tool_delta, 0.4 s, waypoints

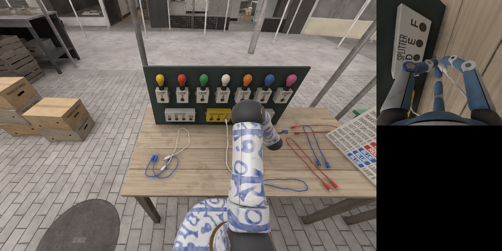R 463 671 599, 29 57 77, -21 82 -53, 11, tips 0 -11 145, 15 5 146, -13 5 146. Base. Head 0 46. Camera 774, 0 72 70, 100 0 0

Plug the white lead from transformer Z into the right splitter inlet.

R499479487500500500489t500501500i495500498m505499498
